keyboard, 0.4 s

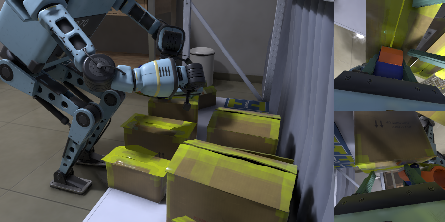R 57 395 1058, -16 62 77, -98 -1 -20, 80. L -16 385 1105, -17 99 1, -11 -1 -99, 58. Base. Camera 899, 0 40 92, 100 0 0

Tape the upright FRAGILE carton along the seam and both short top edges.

R> f13 w1 L> a30 w4 j1 x9
